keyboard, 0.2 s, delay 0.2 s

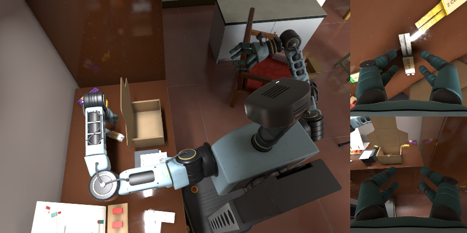R 261 682 683, -91 41 -8, -8 2 100, 46, tips 19 -31 131, 19 31 131, -19 31 131, -19 -31 131. L -310 874 455, -8 100 4, 54 1 84, 46, tips 19 31 131, 19 -31 131, -19 -31 131, -19 31 131. Base. Camera 944, 0 86 50, 100 0 0

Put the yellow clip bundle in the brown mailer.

L> a6 r1 w7 e8 j1
